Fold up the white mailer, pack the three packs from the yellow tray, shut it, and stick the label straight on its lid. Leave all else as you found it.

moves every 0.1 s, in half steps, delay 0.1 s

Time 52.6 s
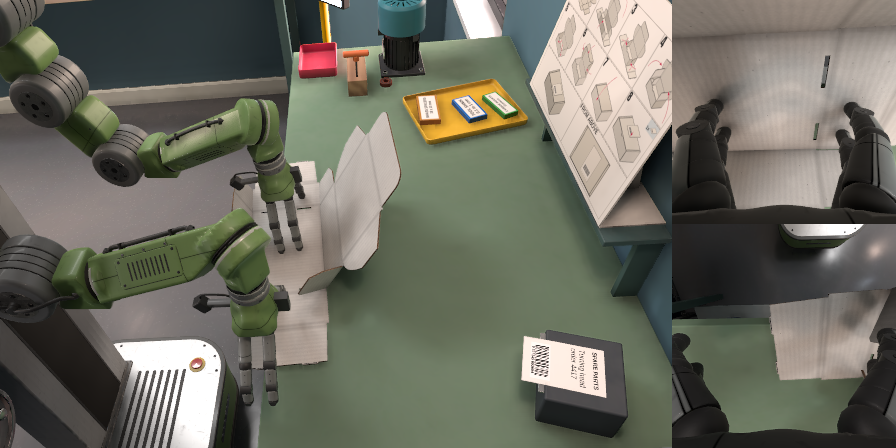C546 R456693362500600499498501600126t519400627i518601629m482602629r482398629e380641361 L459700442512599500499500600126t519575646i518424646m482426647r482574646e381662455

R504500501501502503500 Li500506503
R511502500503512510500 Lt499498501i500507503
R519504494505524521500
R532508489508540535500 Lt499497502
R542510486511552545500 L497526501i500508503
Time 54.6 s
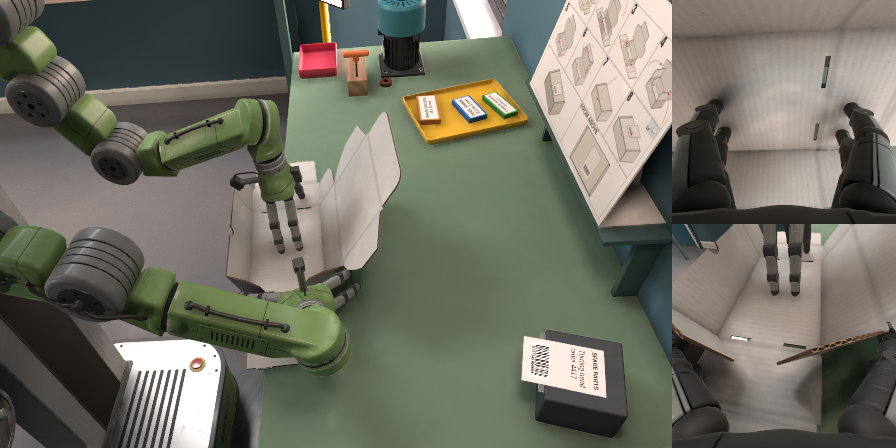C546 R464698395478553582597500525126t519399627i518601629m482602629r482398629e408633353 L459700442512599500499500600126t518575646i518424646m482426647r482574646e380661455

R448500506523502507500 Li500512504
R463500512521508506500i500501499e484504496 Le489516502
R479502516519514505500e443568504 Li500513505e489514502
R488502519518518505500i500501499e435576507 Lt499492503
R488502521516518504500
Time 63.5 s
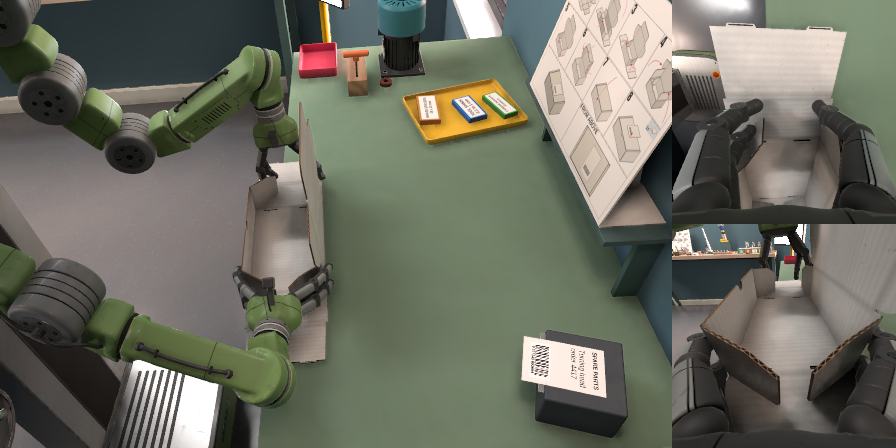C546 R457697401498526597600500502126t519425644i518591636m482590637r482426646e391646354 L456694470509599490599492506055t518540651i518468650m482457653r482576645e381662464

hold
L499498497
hold
hold
hold
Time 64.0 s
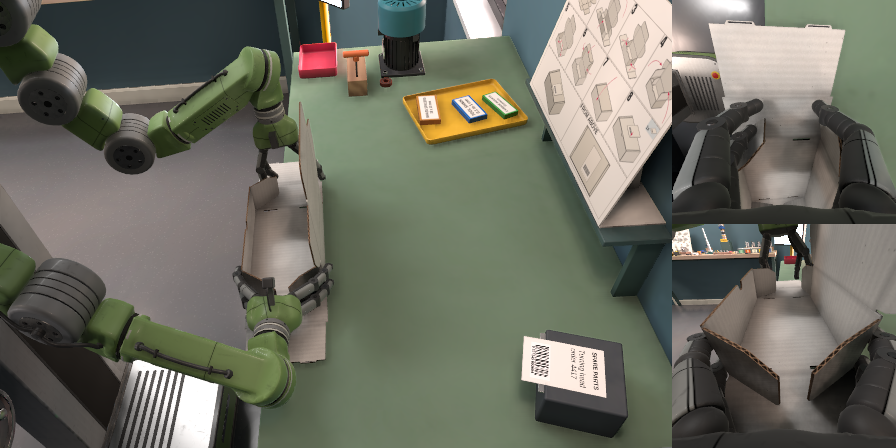C546 R457697401498526597600500502126t519425644i518591636m482590637r482426646e391646354 L457694469509599491599491506055t518540651i518468650m482458653r482576645e381662464

L499498497
hold
hold
L498500499
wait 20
L496500500501500503500t500479494i500515495m500481496r500495502
L496500500500500504500t500468490i500530489m500499498r500478506
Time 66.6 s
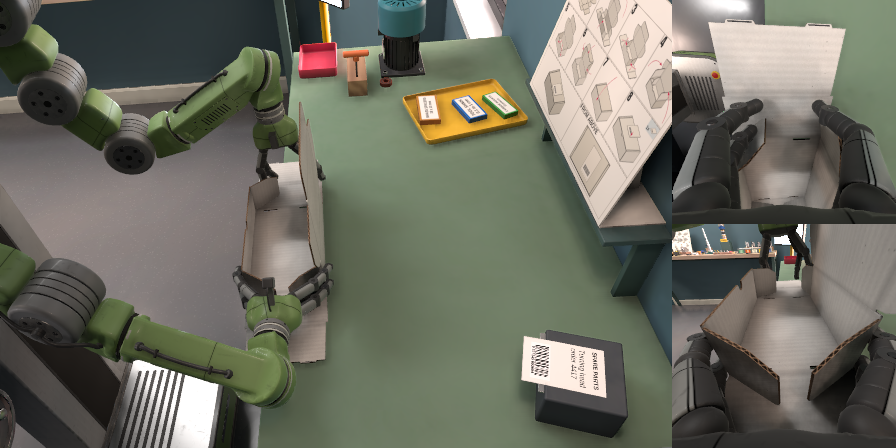C546 R457697401498526597600500502126t519425644i518591636m482590637r482426646e391646354 L457694469509599491599491506054t518539651i518469649m482458653r482576645e381662464

L496502500500500504500t500463485i500541481m500523496r500458507
L495504502500500504500t500471485i500537478m500542493r500447503
Lt500485492i500522487m500534494r500458499
L497498501499500502500t500480493i500524489m500517492r500475493
Lt500504506i500489509m500489501r500507497
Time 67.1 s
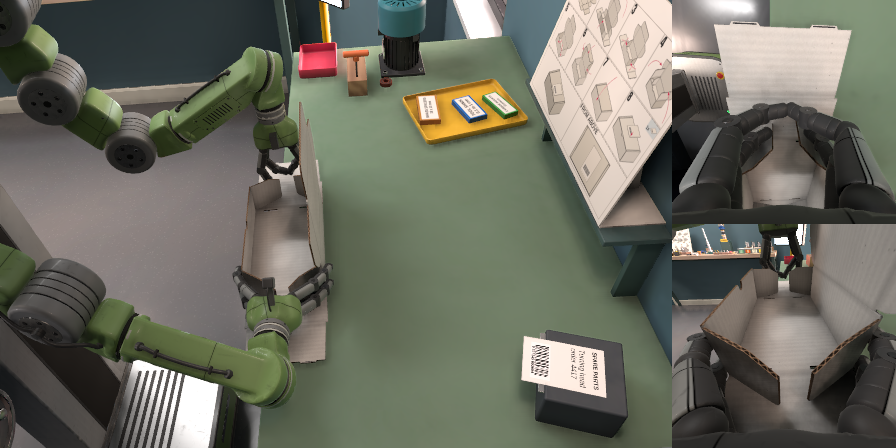C546 R457697401498526597600500502126t519425644i518591636m482590637r482426646e391646354 L456694470506599492600495506000t518507641i518498639m482485646r482524651e382661464

Lt500520505i500476507m500487502r500503496
Li500477504m500486503r500503497
hold
Lt500504500i500494500
Lr500499500
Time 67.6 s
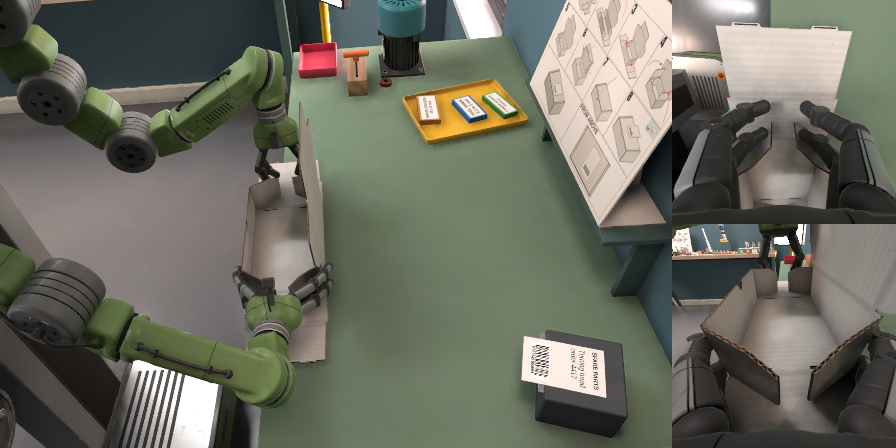C546 R457697401498526597600500502126t519425644i518591636m482590637r482426646e390646354 L456694470505599491600495506036t518527647i518474647m482472647r482526645e382661464

Lt500499500m500500499
L500498496501500498500i500501500m500501500
L500498494503500497500m500502500r500498501
L501496487505500498500t500499500m500503500
L501494479508500497500
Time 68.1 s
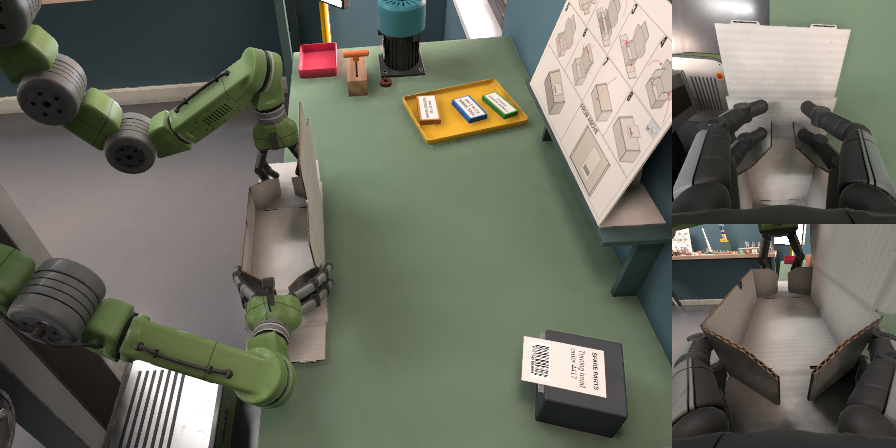C546 R457697401498526597600500502126t519425644i518591636m482590637r482426646e390646354 L456694468507600493600494506035t518526647i518474647m482473647r482524646e381661463

L503494469508500497500m500503500
L504496461505500498500
L503498454503500499500
L503498448503500499500r500502501
R493508502500500500500 L502500445m500499500r500503501
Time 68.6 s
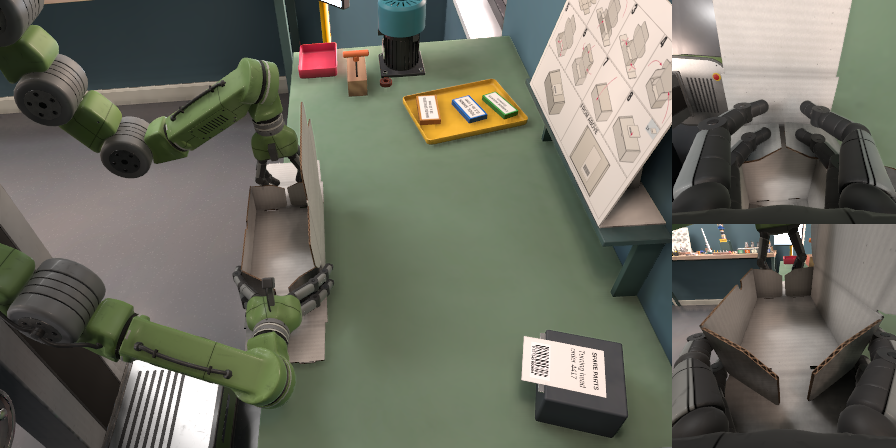C546 R457697401499526597600500501126t519425644i518591636m482590637r482426646e390646354 L457693459508600499599492506034t518525647i518475647m482477647r482523646e381661460

L502500443
L502498445502500501500r500502500
L502498449m500498500
L502500462503500499500r500502500
L498500476
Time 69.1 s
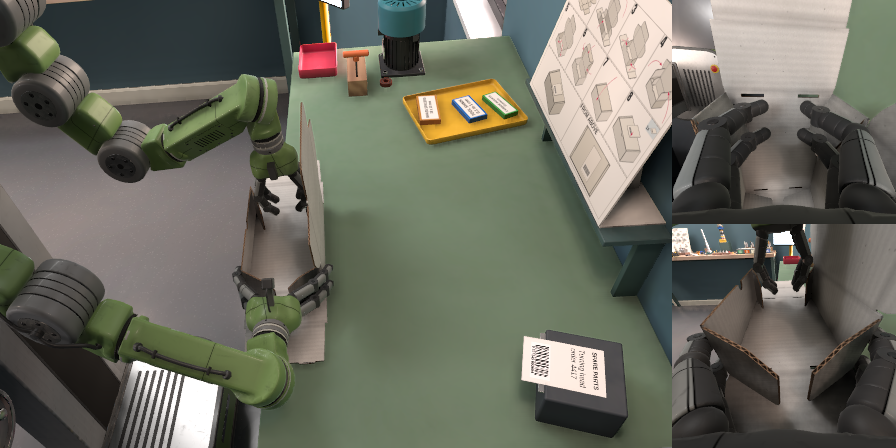C546 R457697401499526597600500501126t519425644i518591636m482590637r482426646e390647354 L458693446508600500599492505034t518525647i518475647m482476647r482525647e382661456

hold
L499498502
L499498521
L497498542m500498500
L494498562
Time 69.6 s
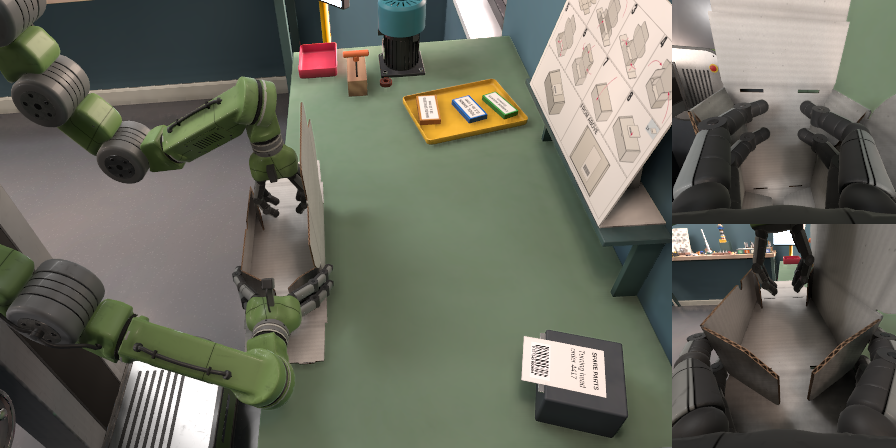C546 R457697401499526597600500501126t519425644i518591636m482590637r482426646e390647354 L458693449509600500599491506034t518525647i518475647m482475647r482525647e382661456

L495496575499498502500
L492494578492486503500
L485490578485470507500m500500499
L478486575475452514500m500501500r500499500
L475484572468438518500
